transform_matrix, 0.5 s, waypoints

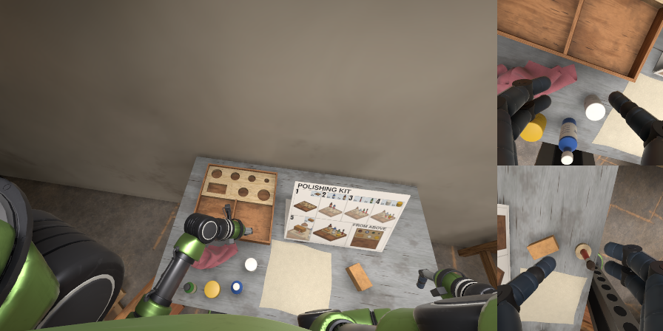R 190 -483 297, -13 -13 -98, -95 -26 16, 53, tips 0 -36 146, 12 34 146, -12 34 146. L 307 96 186, 15 -1 -99, 25 -97 5, 64, tips 0 41 145, 12 -40 146, -12 -40 146. Base. Camera 98 10 1022, 52 8 -85, 16 -99 0
right matrix: 0.278 -0.952 -0.131 0.190 -0.957 -0.261 -0.129 -0.483 0.089 0.161 -0.983 0.297; gripper: 0.053; thumb: 0.000 -0.036 0.146; index: 0.012 0.034 0.146; middle: -0.012 0.034 0.146
left matrix: 0.958 0.248 0.146 0.307 0.252 -0.968 -0.009 0.096 0.139 0.046 -0.989 0.186; gripper: 0.064; thumb: 0.000 0.041 0.145; index: 0.012 -0.040 0.146; middle: -0.012 -0.040 0.146
base: 0.000 0.000 0.000

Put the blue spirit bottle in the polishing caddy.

right matrix: 0.278 -0.952 -0.131 0.190 -0.957 -0.261 -0.130 -0.482 0.089 0.161 -0.983 0.297; index: 0.012 0.035 0.146; middle: -0.012 0.035 0.146
left matrix: 0.986 0.168 0.006 0.143 0.168 -0.986 -0.004 0.062 0.005 0.005 -1.000 0.154; thumb: 0.000 0.042 0.146
